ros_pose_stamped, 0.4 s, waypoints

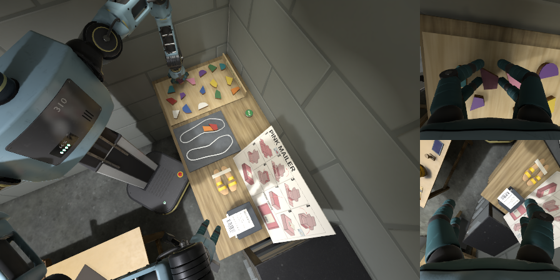R 551 -112 358, 0 0 -100, 0 100 0, 112, tips 19 -66 131, 19 66 131, -19 66 131, -19 -66 131. L 23 553 61, -21 22 -95, 56 82 6, 20, tips 19 20 130, 19 -17 130, -19 -21 131, -19 23 131. Base. Camera 561 -11 975, -20 30 -93, 89 45 -5
right_pose: {position: {x: 0.5514, y: -0.1123, z: 0.3579}, orientation: {x: 0.000, y: -1.000, z: 0.001, w: 0.001}}
right_gripper: {position: 0.1117}
right_thumb: {thumb_x: 0.0186, thumb_y: -0.0659, thumb_z: 0.1312}
right_index: {index_x: 0.0186, index_y: 0.0657, index_z: 0.1312}
right_middle: {middle_x: -0.0186, middle_y: 0.0657, middle_z: 0.1312}
right_ring: {ring_x: -0.0186, ring_y: -0.0657, ring_z: 0.1312}
left_pose: {position: {x: 0.0230, y: 0.5529, z: 0.0614}, orientation: {x: -0.288, y: -0.945, z: -0.073, w: 0.134}}
left_gripper: {position: 0.0203}
left_thumb: {thumb_x: 0.0186, thumb_y: 0.0196, thumb_z: 0.1302}
left_index: {index_x: 0.0186, index_y: -0.0170, index_z: 0.1298}
left_middle: {middle_x: -0.0186, middle_y: -0.0211, middle_z: 0.1310}
left_ring: {ring_x: -0.0186, ring_y: 0.0226, ring_z: 0.1307}
base: {forward: 0.0000, left: 0.0000, turn_left: 0.000}

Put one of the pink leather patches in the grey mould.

right_pose: {position: {x: 0.5517, y: -0.1125, z: 0.3577}, orientation: {x: 0.000, y: -1.000, z: 0.000, w: 0.001}}
left_pose: {position: {x: 0.0849, y: 0.4908, z: 0.0761}, orientation: {x: 0.129, y: -0.990, z: -0.054, w: 0.033}}
left_gripper: {position: 0.0201}
left_thumb: {thumb_x: 0.0186, thumb_y: 0.0201, thumb_z: 0.1302}
left_index: {index_x: 0.0186, index_y: -0.0166, index_z: 0.1296}
left_middle: {middle_x: -0.0186, middle_y: -0.0163, middle_z: 0.1300}
left_ring: {ring_x: -0.0186, ring_y: 0.0180, ring_z: 0.1294}
base: {forward: 0.0000, left: -0.0001, turn_left: -0.001}
